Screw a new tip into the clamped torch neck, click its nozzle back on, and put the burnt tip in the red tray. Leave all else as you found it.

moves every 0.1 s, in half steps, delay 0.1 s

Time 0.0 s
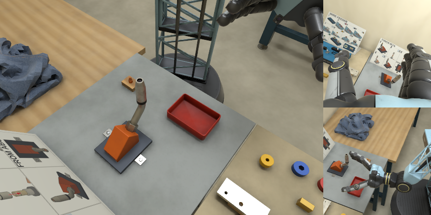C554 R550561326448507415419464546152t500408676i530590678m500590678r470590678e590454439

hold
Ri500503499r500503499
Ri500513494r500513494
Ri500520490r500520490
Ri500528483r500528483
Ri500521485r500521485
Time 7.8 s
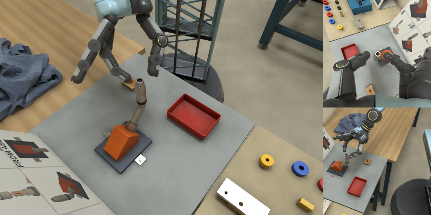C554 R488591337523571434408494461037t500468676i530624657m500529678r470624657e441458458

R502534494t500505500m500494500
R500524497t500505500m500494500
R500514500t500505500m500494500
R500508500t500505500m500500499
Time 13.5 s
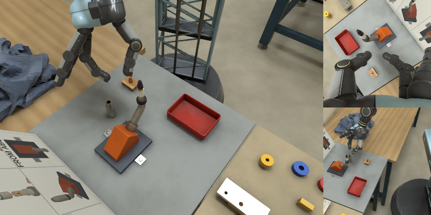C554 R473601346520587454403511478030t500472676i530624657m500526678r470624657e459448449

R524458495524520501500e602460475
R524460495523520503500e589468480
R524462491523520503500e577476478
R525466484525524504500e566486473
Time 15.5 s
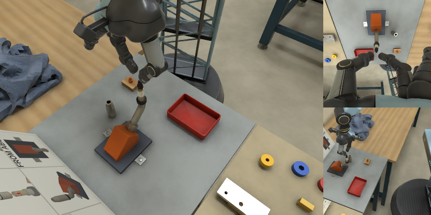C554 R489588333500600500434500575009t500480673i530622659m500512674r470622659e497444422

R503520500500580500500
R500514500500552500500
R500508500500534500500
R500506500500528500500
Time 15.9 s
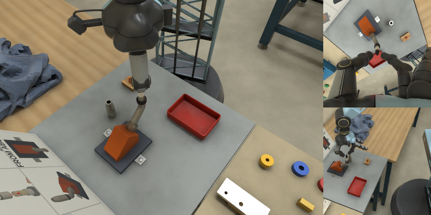C554 R489592333500600500485500599021t500477675i530625657m500521678r470624658e502445419

R500508500500528500500t500499501
R500508500499528502500e533502490
R499508502499528502500e557504485
R503506500500528500500e570504481
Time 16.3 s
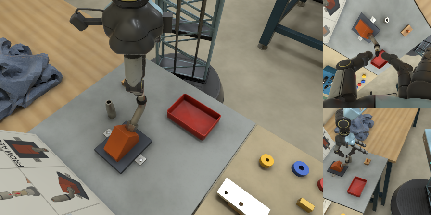C554 R489594333500600500506500600024t500475676i530625657m500522678r470624658e505446417

R500506500500530500500e573508478
R497506500502530501500e573512478
R499508502502530501500e575516477
R503506500500524500500e563514480
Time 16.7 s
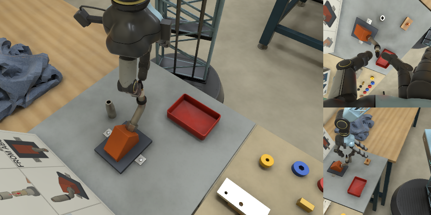C554 R489595333500600500527500596024t500475676i530625657m500522678r470624658e519447413

R501502498
hold
hold
hold
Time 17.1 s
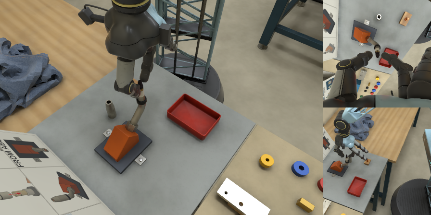C554 R489596333501600500537500593024t500475676i530625657m500522678r470624658e527449410

R502502501t500502500m500499500
R500504503500496500500t500505500m500496500e515504497
R500504503500494500500t500506500e519506495
R502504501t500506500m500496500e516506495
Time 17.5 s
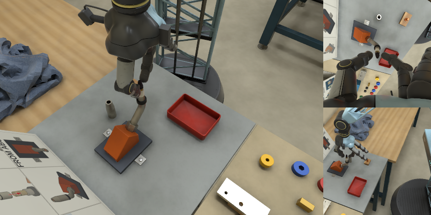C554 R489596333501600500536500593021t500477676i530625657m500521678r470624658e528450410

R500504500500496500500t500506500m500496500e514506495
R497504500500494500500t500505500m500496500e512506494
R500502500500490500500t500501500m500495500e511504496
R500500500500486500500t500501499m500499500e508502499
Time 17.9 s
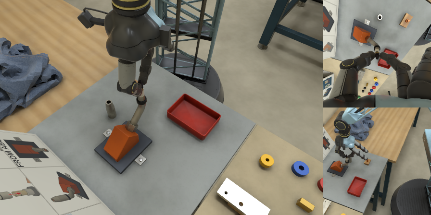C554 R489597333501600500532500595010t500483676i530625657m500516678r470624658e531451409

R500500500500478500500t500514494i500498502m500480491r500499501
R500502500500468500500t500528485i500494505m500462477r500496504
R500500500500454500500t500537478i500491507m500450464r500492507
R500498500500438500500t500535479i500492506m500451465r500491507
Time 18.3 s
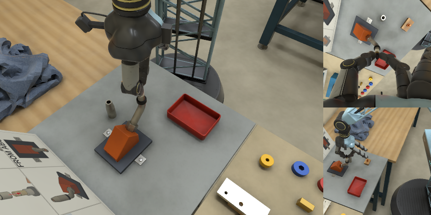C554 R489598333500600500517500599005t500485675i530623659m500514677r470622659e531451409

R500498500500418500500i500492506r500492506
R500498503500404500500i500492505r500492506
R499498502500396500500i500492505r500492505
R499498502500394500500i500492505
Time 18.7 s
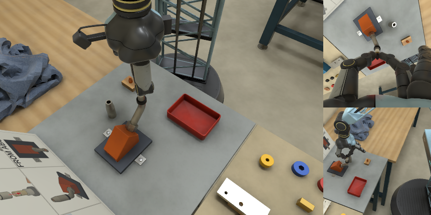C554 R490598333500600500463500593004t500486675i530612667m500514677r470612667e525450410

R499498502498394499500i500492505
R499498502500396497500t500534480i500492505r500495503
R499498502501396498500i500491504r500493504
R499498502500396500500e450496512
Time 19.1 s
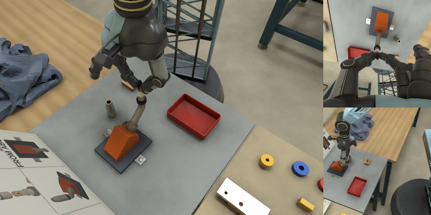C554 R490598333500600500409500542004t500486675i530602673m500513677r470605671e516448412

R499498502500396500500i500495502
R497498500500396497500
R497500500501396498500
R497500500501396498500
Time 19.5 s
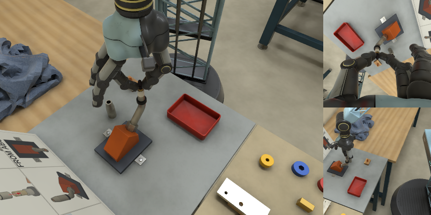C554 R490598333499600500405500469004t500486675i530595676m500514677r470599675e507447415

R498500499501394498500
R498500499501394498500
R498500499501396498500
R498500499501396498500
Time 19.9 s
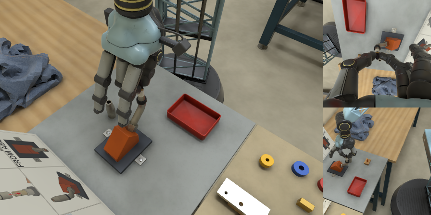C554 R490597333500600500452500412004t500486675i530595676m500513677r470599675e499448416

R498500499501396498500
R498500499501396498500e447510510
R498500499501396498500
R498500499501396498500
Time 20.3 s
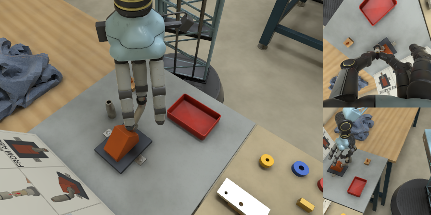C554 R490597333500600500525500403004t500486675i530595676m500513677r470599675e489449418

R501500498501396498500
R501500498501396498500
R501500498500396500500
R501500498500398500500
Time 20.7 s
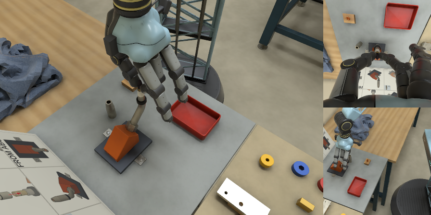C554 R489597333500600500584500446004t500486675i530595676m500513677r470599675e480452420

R501500498502400501500
R501502498503400500500e446526504
R501500498501418498500
R501502498500456500500
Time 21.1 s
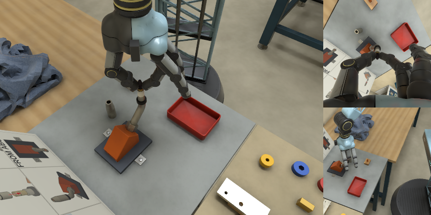C554 R489597333500600500599500516004t500486675i530595676m500513677r470599675e470456422

hold
hold
R500500500500500500500
hold
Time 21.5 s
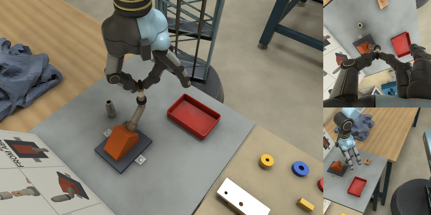C554 R489597333500600500593500536004t500486675i530595676m500514677r470599675e467457422

hold
hold
R501500498500504500500t500530483m500454470r500499500
R503500500500506500500t500514493m500477489
R503502500500510500500t500499500m500499500r500501500
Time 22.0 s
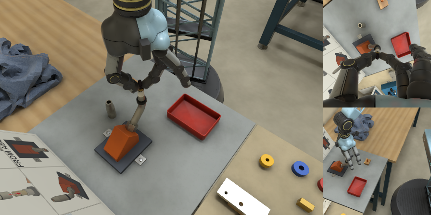C554 R489597333500600500594500535004t500486675i530595676m500514677r470599675e467457422

R501502498500516500500m500501500r500501500
R500502500500530500500
R500502500500544500500t500500499
R502500501500568500500t500499500m500501500
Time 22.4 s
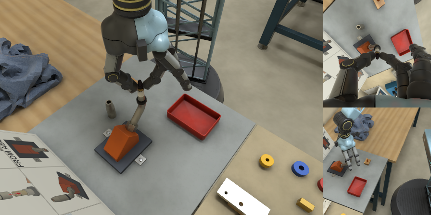C554 R489597333500600500597500523009t500484675i530595676m500516677r470600675e468456422

R502500501499588502500t500496500m500503500
R500500500499600502500m500504500
R500498500500600500500t500497499
R499498502500600500500m500500499
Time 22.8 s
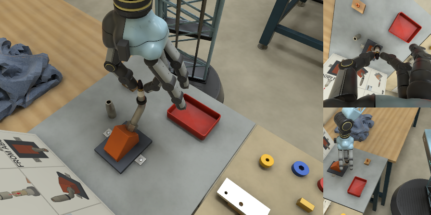C554 R490597333500600500594500467015t500480675i530595676m500519677r470599675e477453421

R500498500500602500500t500499500i500509496m500499500r500507496
R502500501500604500500t500498501i500519490m500500501r500514491
R500500500499606502500i500520488m500501501r500515491
R499500502499606502500i500516489r500514490e542492492
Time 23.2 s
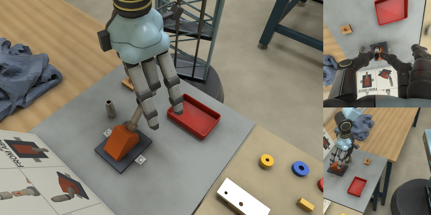C554 R490597333501600500548500412017t500479675i530604672m500519677r470605671e486450419

R502498501500604500500i500512491m500501500r500512490
R500500500500604500500i500509493r500509492
R500498500500604500500m500501500r500506495
R500498500499604502500i500502498
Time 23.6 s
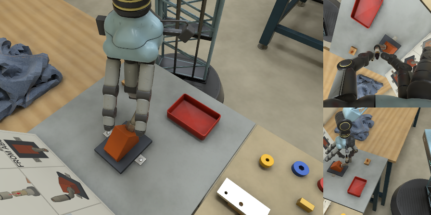C554 R489597333500600500474500403019t500478675i530623659m500520678r470621660e495448417

R500498500499604502500
R500500500500604500500
R500502500500604500500i500503497
R500500500500604500500
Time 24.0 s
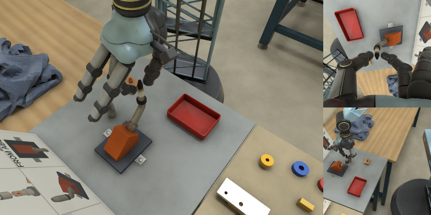C554 R490597333500600500415500447020t500478675i530622659m500521678r470624657e504447415

R502500501499604502500
R500500500499604502500
R500500500502604501500
R500500500500604500500e537504491
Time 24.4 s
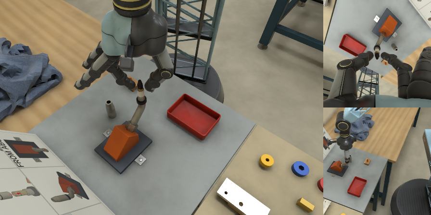C554 R490597333500600500402500520020t500478675i530622659m500521678r470624657e513448413

R500500500500604500500
R499498502499604502500
R500500500502604501500
R503500500502604501500
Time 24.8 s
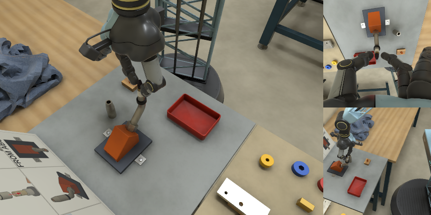C554 R489597333500600500442501581020t500478675i530622659m500521678r470624657e522449411

R500500500500604500500
R500500500499604502500
R499500502500592503500
R500500500502554501500
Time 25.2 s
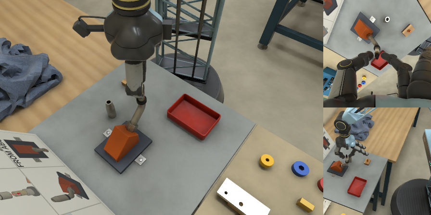C554 R489597333500600500513500599020t500478675i530622659m500521678r470624657e531451409

R498500499500518500500
R497500500
hold
hold
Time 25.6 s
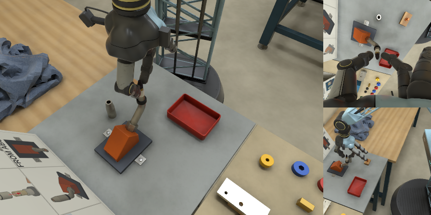C554 R489597333500600500537500593020t500478675i530622659m500521678r470624657e535452408

R500500500500498500500i500502498m500499500
R500500500500496500500t500503500m500496500
R500500500500496500500t500504500m500495500e510504497
R500500500500494500500i500503497m500495500e515506497
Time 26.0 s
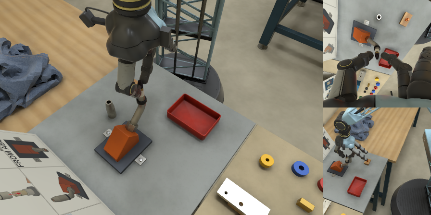C554 R490597333500600500536500593018t500478675i530622660m500520678r470624657e535452408

R500500500500490500500t500504500m500495500
R500498500500486500500t500504500m500495500
R497498500500472500500m500499500
R499500502500456500500t500505498i500503497m500490496
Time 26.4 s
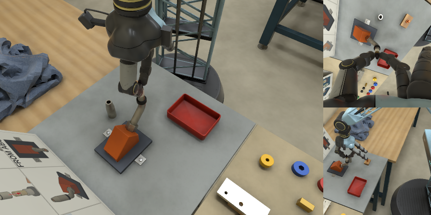C554 R490597333500600500529500596010t500482676i530621660m500515679r470624657e536452408

R500500500500430500500t500518491i500500499m500469483r500495504
R500500500500408500500t500530483i500497503m500453468r500493506
R500498500500398500500t500534480i500494505m500449463r500492506
R500498500500396500500i500494505r500492506
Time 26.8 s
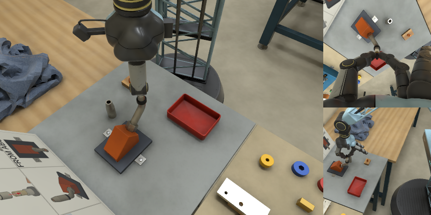C554 R490598333500600500483500599005t500484675i530618663m500513677r470620661e530451409

R500498500501396498500i500493505m500450464r500492506
R500498500501396498500r500492505
R500498500500396497500i500496503r500492505
R500498500498396499500i500495503r500492505
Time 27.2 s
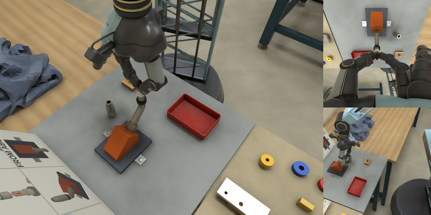C554 R490598333500600501420499561004t500485674i530610669m500513677r470611668e522449411

R500498500498396499500i500496502r500492505
R500498500501396498500i500499501r500492505
R500498500501396498500i500497502r500494503
R500498500501396498500
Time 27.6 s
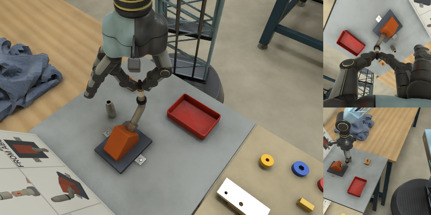C554 R490598333499600500401499490004t500485674i530606671m500513677r470601674e513448413

R500498500500396497500i500499501
R500498500501396498500r500497501
R500498500501396498500e449500511
R500498500501396498500i500502498
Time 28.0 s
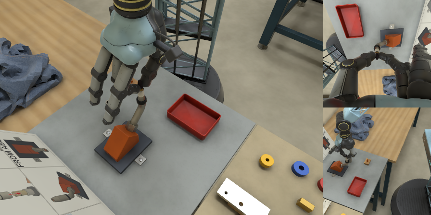C554 R490598333500600500434500425004t500485674i530605672m500513677r470597676e505448415

R500498500501396498500
R500498500501396498500i500501499
R500498500501396498500i500496502
R500498500501396498500i500494503
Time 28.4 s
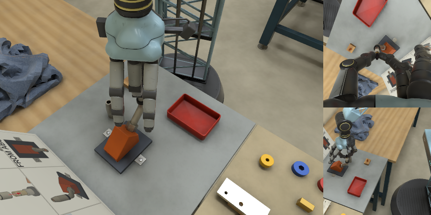C554 R490597333499600500494500400004t500485674i530606671m500513677r470595676e495448417

R500498500501396498500
R500500500501396498500i500495502
R500500500501396498500i500495502
R500500500502396501500i500495502
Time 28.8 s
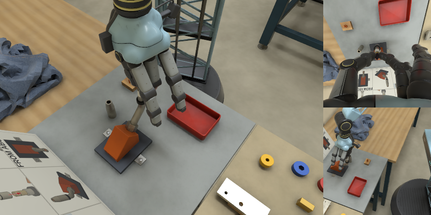C554 R490597333500600500570500429004t500485674i530600674m500513677r470595676e486450419

R500500500502394501500
R500500500500396500500
R500500500501398498500e446522509
R500500500500416500500
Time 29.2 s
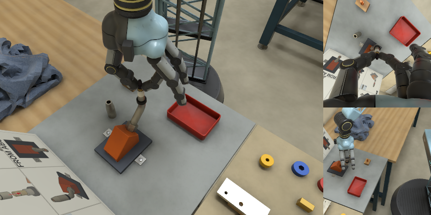C554 R490597333500600500600500496004t500485674i530596676m500513677r470595676e476453421

R500500500500452500500
hold
hold
R500500500500504500500t500528484m500456471
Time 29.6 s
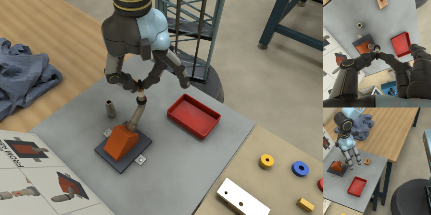C554 R490597333500600500593500536004t500485674i530595676m500513677r470595676e470456422

R500500500500506500500t500512495m500479491
R500500500500510500500t500499500m500499500
R500500500500514503500m500501500
R500500500500528503500
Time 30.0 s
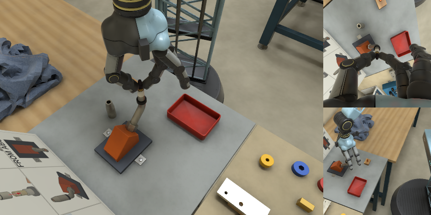C554 R490597333501600500595499532007t500484675i530595676m500513678r470595676e470455422

R500500500500544500500t500500499m500500499
R500500500500568500500t500498500m500501500
R500500500500588500500t500496500m500503500
R501500498499600502500t500496500m500502499
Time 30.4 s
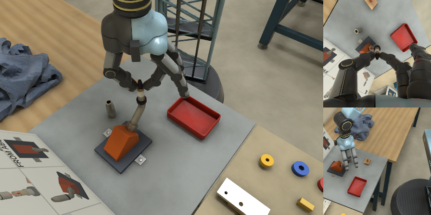C554 R489597333500600500600500501011t500482674i530595676m500516678r470595676e475454421

R500498500499604502500m500502499
R499498502499604502500i500507497m500502500r500507497
R500498500500604500500t500499501i500518490m500502501r500517491
R500500500500604500500i500520488m500502501r500520488
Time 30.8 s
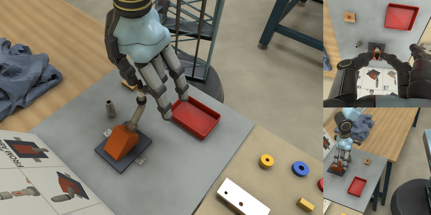C554 R489597333500600500575500434017t500478675i530597675m500519677r470596676e485450419

R500500500499606502500t500499501i500517488r500519487
R500500503499604502500i500513491r500514490
R502498501499604502500i500509493m500501500r500509493
R500498500500604500500r500504496e535496494
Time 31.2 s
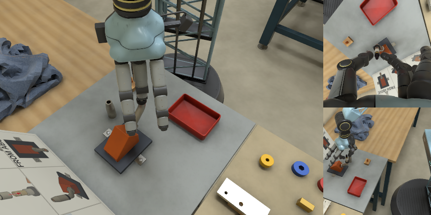C554 R490597333500600500510500400019t500477676i530619662m500520678r470620661e495448417

R500500500500604500500
R499500502500604500500i500501499r500502498
R502500501499604502500r500503497
R502498501499604502500r500503497
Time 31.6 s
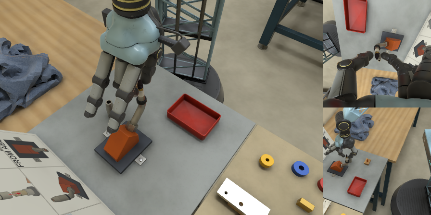C554 R489597333500600500439500421020t500477676i530624658m500521678r470620661e502448416

R500500500500604500500r500505496
R498500499500604500500
R500500500499604502500r500505496
R500500500499604502500r500504496
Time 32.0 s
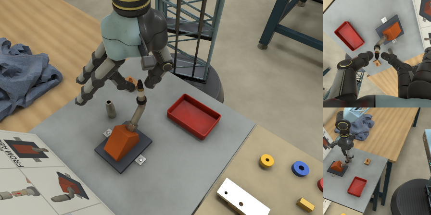C554 R489597333501600500401501484020t500477676i530624657m500521678r470622660e511448414

R502500501500604500500r500502498
R500500500500604500500
R500500500502604501500
R500498500500604503500
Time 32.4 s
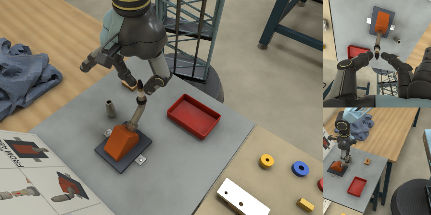C554 R489597333501600500417501556020t500477676i530624657m500521678r470625657e520448412

R498500499499604502500
R500500500500604500500
R500500500500604500500e540512488
R500500500502602501500
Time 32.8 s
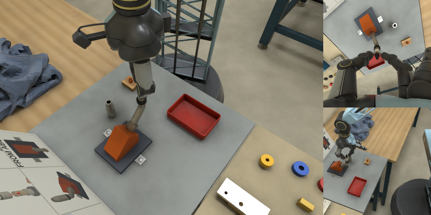C554 R489597333500600500478500597020t500477676i530624657m500521678r470625657e530450409

R500500500502588501500
R500500500500552500500
R500500500
hold
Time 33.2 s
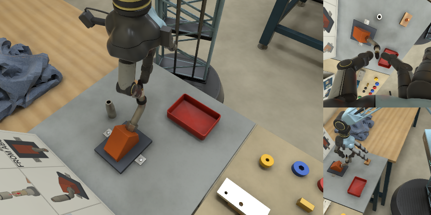C554 R490597333500600500536500593020t500477676i530624657m500521678r470625657e537453407

hold
Rt500502500m500498500
R500500500500496500500t500504500m500495500e511504499
R500500500500494500500t500504500e518506496
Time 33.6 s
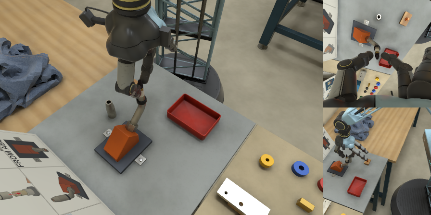C554 R490597333500600500537500593020t500478676i530624657m500521678r470625657e537453407

R500500500500494500500t500504500m500495500e516506495
R499500502500492500500t500504500m500495500e506502499
R499500502500486500500t500504500m500495500e497498500
R500500500500472500500t500499500m500499499
